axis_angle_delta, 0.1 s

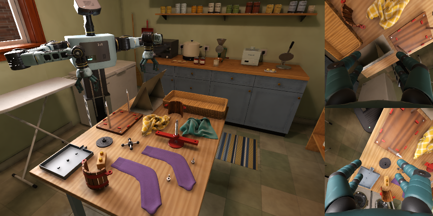R 374 -142 313, 2 6 -100, 45 89 6, 76, tips 19 -45 131, 19 47 131, -19 47 131, -19 -47 131. L 359 293 360, 0 0 -100, -7 -100 0, 75, tips 19 45 131, 19 -47 131, -19 -47 131, -19 46 131. Base. Camera 1482 -336 725, -74 49 -47, 55 83 0

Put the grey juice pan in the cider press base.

right position: 2.4 -5.1 -5.6; rotation: 0.09 -0.09 -0.99 20.9; gripper: 5.5; thumb: 0.0 1.2 0.0; index: 0.0 -1.1 0.0; middle: 0.0 -1.1 0.0; ring: 0.0 1.1 0.0
left position: 0.0 0.0 0.0; rotation: 0.94 0.33 -0.04 0.1; gripper: 5.6; thumb: 0.0 -1.1 0.0; index: 0.0 1.1 0.0; middle: 0.0 1.1 0.0; ring: 0.0 -1.1 0.0
base: 0.0 0.0 0.0
